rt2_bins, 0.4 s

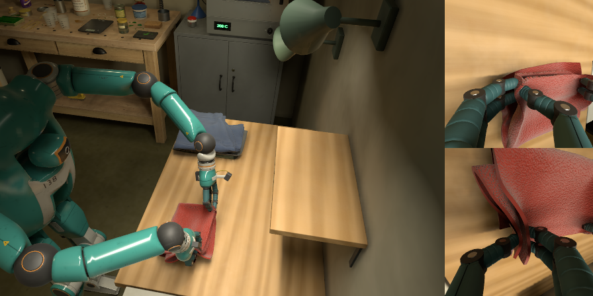R 610 -83 852, 14 41 -90, -6 91 41, 1, tips 0 -7 142, 12 12 146, -12 12 146. L 622 90 857, 17 -39 -90, -6 -92 39, 0, tips 0 8 143, 12 -8 145, -12 -8 145. Base. Camera 776 -622 1783, -12 74 -66, 98 19 3

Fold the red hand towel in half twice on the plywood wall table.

0 128 129 116 124 144 126 255 128 128 128 128 128 128 128 128 128 128 126 115 137 142 128 255 128 128 128 128 128 128 128 128 128 128 128 128
